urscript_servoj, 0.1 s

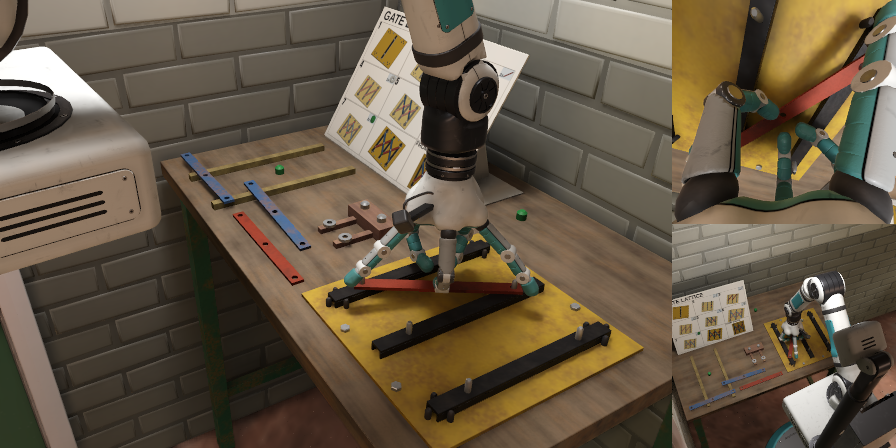R joints 7 48 110 -8 26 -51, 519 -69 32, -7 -6 -100, 61 79 -9, 29, tips 0 -23 133, 112 -36 130, 13 18 133, -13 18 132, -111 -36 130. Torso joints 770. Base. Camera 40 -538 512, 48 71 -52, 83 -56 0
servoj([0.1166, 0.8409, 1.9121, -0.1430, 0.4541, -0.8982])
rq_move(209)
set_thumb([0.000, -0.023, 0.133])
set_index([0.112, -0.036, 0.130])
set_middle([0.013, 0.018, 0.133])
set_ring([-0.013, 0.018, 0.132])
set_little([-0.111, -0.036, 0.130])
set_torso([0.770])
set_base([0.000, 0.000, 0.0000])

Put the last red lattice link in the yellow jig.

servoj([0.0814, 0.7564, 1.9784, -0.1370, 0.4709, -0.8167])
rq_move(208)
set_thumb([0.000, -0.023, 0.132])
set_index([0.112, -0.036, 0.129])
set_middle([0.013, 0.019, 0.133])
set_ring([-0.013, 0.019, 0.132])
set_little([-0.113, -0.037, 0.129])
